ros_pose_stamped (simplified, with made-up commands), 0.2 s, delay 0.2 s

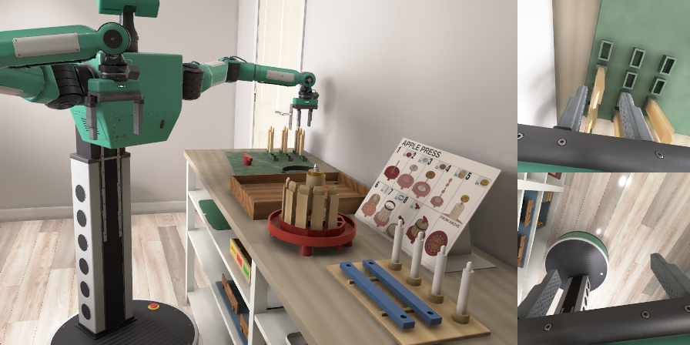R 463 -327 322, 0 0 -100, 0 -100 0, 110. L 155 916 183, 1 0 -100, -61 -80 -1, 40. Base. Camera 1413 -971 530, -61 75 -26, 77 64 5
right_pose: {position: {x: 0.4626, y: -0.3266, z: 0.3219}, orientation: {x: -1.000, y: 0.000, z: 0.001, w: 0.000}}
right_gripper: {position: 0.1100}
left_pose: {position: {x: 0.1550, y: 0.9162, z: 0.1828}, orientation: {x: -0.947, y: 0.320, z: -0.007, w: 0.001}}
left_gripper: {position: 0.0401}
base: {forward: 0.0000, left: 0.0000, turn_left: 0.000}

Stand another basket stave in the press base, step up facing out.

right_pose: {position: {x: 0.4627, y: -0.3266, z: 0.3216}, orientation: {x: -1.000, y: 0.000, z: 0.001, w: 0.001}}
left_pose: {position: {x: 0.1395, y: 0.9359, z: 0.1814}, orientation: {x: -0.940, y: 0.342, z: -0.006, w: 0.003}}
base: {forward: 0.0001, left: 0.0000, turn_left: 0.000}
